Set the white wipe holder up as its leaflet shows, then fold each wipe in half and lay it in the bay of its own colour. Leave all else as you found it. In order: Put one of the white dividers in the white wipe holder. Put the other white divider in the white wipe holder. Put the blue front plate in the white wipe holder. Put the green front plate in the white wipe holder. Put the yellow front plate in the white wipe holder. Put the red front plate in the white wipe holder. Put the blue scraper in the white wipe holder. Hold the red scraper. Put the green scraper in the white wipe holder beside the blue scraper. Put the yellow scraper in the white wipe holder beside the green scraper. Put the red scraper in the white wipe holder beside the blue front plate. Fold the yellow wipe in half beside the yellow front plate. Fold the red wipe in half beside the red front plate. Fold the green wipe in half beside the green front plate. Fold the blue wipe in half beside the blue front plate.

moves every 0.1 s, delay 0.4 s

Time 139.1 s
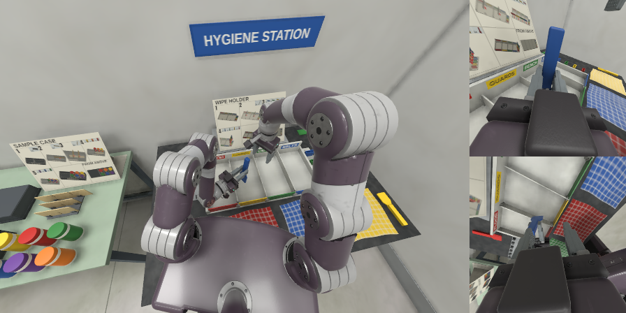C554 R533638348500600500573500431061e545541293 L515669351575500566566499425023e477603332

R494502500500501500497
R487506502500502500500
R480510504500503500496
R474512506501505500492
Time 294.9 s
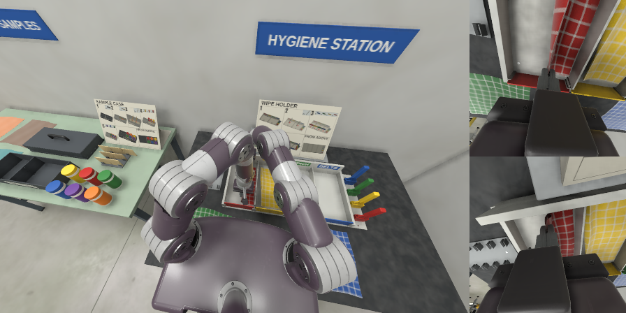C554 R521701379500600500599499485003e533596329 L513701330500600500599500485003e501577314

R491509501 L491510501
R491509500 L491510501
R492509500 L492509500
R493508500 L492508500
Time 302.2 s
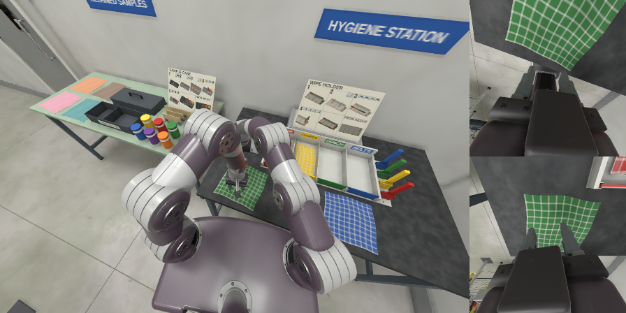C554 R513683380501600500599499484050e530586326 L506683331501600501599499485050e490562308

hold
hold
hold
hold
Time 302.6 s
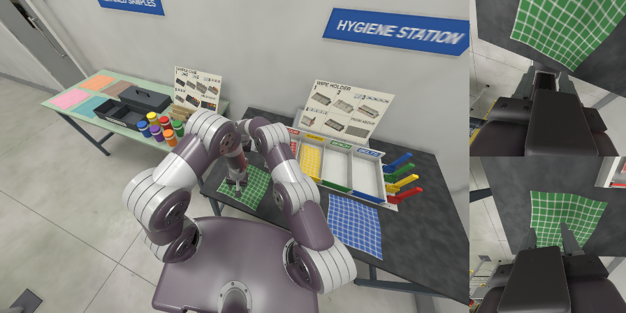C555 R513684380500600500599500484050e529587325 L505684331500600500599500485050e489562307

R505502499500502500500 L501502500500502500500
R509505498500505500500 L501506501500505500500
R516511498500508500500 L502511502500508500500
R522515498500511500500 L504515504500511500500
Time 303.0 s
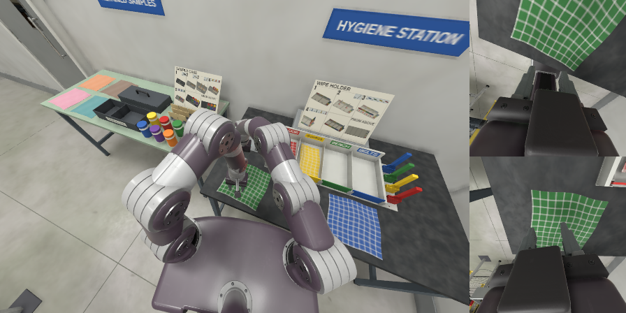C554 R513684380500600500599500484050e530587326 L505684331500600500599500485050e490562308

R527519498500514500500 L505519505500514500500
R528520498501515500500 L504520505500515500500
R526521498500513500500 L503521504500514500500
R521521498500511500500 L503521504501511500500
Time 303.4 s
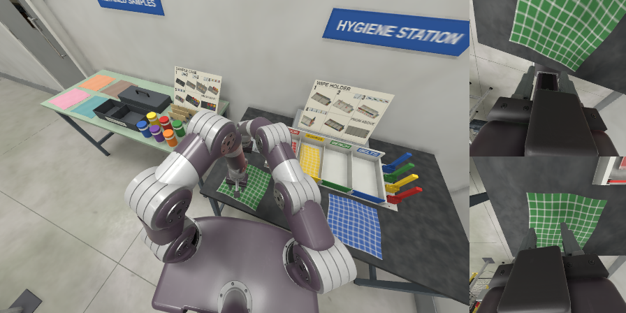C554 R516686380500600500598500478050e532587326 L505686332500600500598500478050e491564310

R514521498500507500500 L502521502501507500500
R508520498501504500500 L501520500500504500500
R504516498 L500516500
R501510498 L500510500
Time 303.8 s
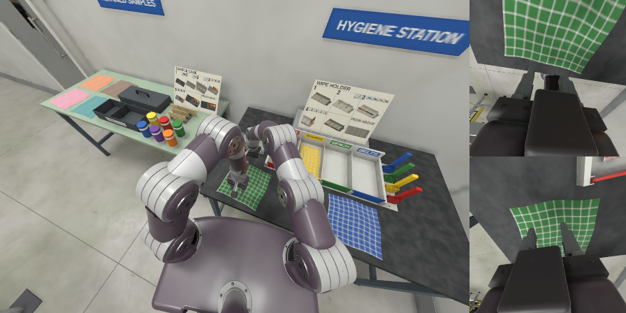C555 R527695379500600500591500459050e538591329 L507695334500600499591500459050e494572314

R500504499 L500504499
hold
hold
hold
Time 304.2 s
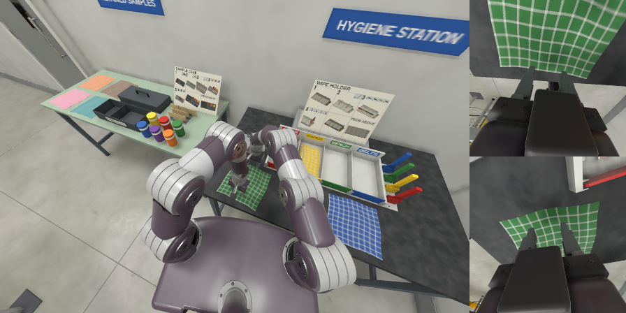C555 R532704379500600500588500452050e540597330 L507704335500600499588500452050e496579317

R500504499 L500505499
R500511499500501500500 L499512499501501500500
R499517499 L499517499
R499519499 L499519499
